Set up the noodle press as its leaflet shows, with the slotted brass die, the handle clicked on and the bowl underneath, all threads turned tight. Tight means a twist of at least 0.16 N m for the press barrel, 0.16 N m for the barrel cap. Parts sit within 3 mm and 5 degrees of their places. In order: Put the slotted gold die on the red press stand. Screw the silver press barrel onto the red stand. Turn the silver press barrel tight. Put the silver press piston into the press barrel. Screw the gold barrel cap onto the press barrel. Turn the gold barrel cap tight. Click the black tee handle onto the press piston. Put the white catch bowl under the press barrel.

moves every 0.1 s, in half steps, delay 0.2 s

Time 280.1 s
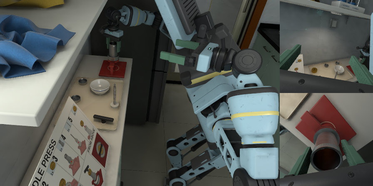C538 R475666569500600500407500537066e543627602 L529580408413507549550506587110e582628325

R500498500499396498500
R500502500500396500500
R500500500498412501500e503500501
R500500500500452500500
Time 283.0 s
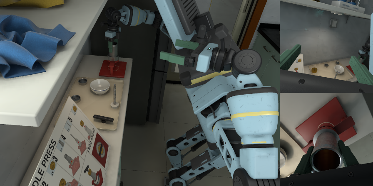C538 R474667569499600500559501580052e544625602 L529580408413508549550506587110e582628325

R502498499499606498500
R502498499499584498500
R502498499499558498500
R502498499499544498500
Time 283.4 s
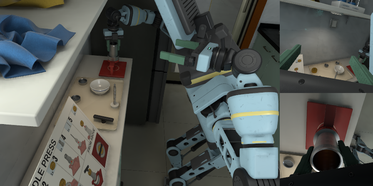C538 R475667569499600500599501516052e544625602 L529580408413508549550506587110e582628325

R501498497499540498500
R501498497499526498500
R501498497499512498500
hold
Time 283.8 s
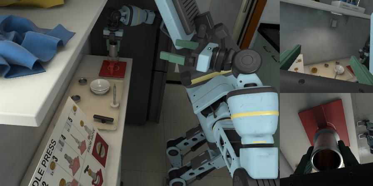C538 R475667569499600500599501484052e544625602 L529580409413508549550506587110e582628325

hold
R502498499499500498514
hold
hold
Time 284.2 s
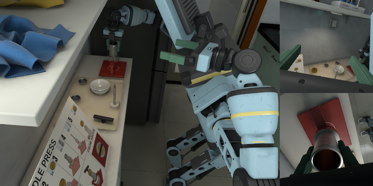C538 R475667569499600500598501481052e544625602 L529580409413508549550506587110e582628325

hold
R500496500500500500524
R500482500
R499460498
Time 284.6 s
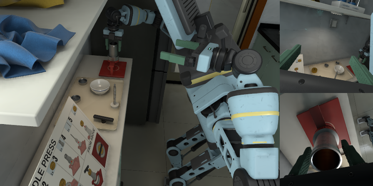C538 R475667569500600500598500481073e544624602 L529580408413508549550506587110e582628325

R499434498500498500500e498468490
R502424486504488500500
R509436456512468501500
R511460429516448501500
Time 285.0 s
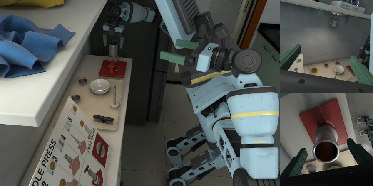C538 R475656569500600500599500483090e543619600 L529580408413508549550506587110e582628325

R512478417516440506500
R512494415516440510500
R511506414514438516500
R509516410513438518500
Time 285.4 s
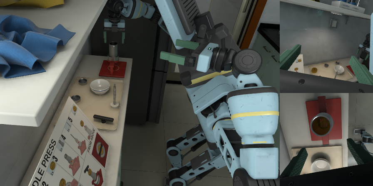C538 R477648553494599511598504521090e538614594 L529580408413508549550506587110e582628325

R508520408511440519500e483494482
R508520408511440519460e482492480
R510518407511440519460e478494477
R510518407510440517465
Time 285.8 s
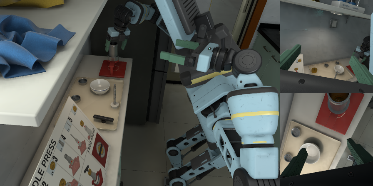C538 R480652534475596513576512563087e534613590 L529580408413508549550506587110e582628325

R509520405508438518500
R511520405509438520500
R511518405511440519500
R513518404511440519500e471498461
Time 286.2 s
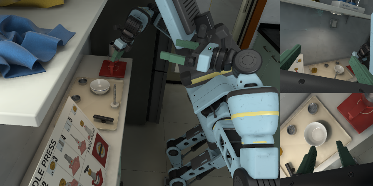C538 R482656513457590504538514592045e527613583 L529580408413508549550506587110e582628325

R513518404509438520500e474498457
R513518408508442518500
R512516415509448516500
R510514431509456514500
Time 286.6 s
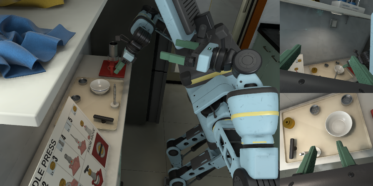C538 R485660492445583489491507599045e521614574 L529580408413508549550506587110e582628325

R507508453505470511500
R505504473501482506500
R503502488
hold
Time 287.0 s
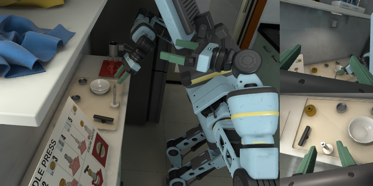C538 R487662479442578477463500593045e518615569 L529580408413508549550506587110e582628325

R498500501500500500500
hold
hold
R494518496
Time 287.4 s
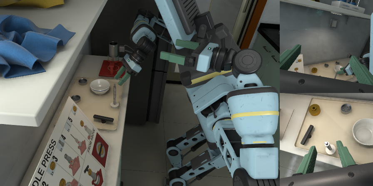C538 R488662478443578476461500592045e517615569 L529580408413508549550506587110e582628325

R486536493e492512493
R478546490
R478546490
R485534491
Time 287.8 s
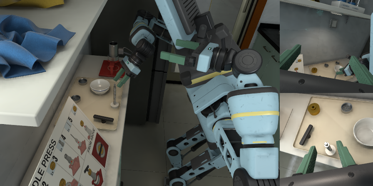C538 R485667477442578476461500592045e516618567 L529580408413507549550506587110e582628325

R489518496
R496506500
hold
hold
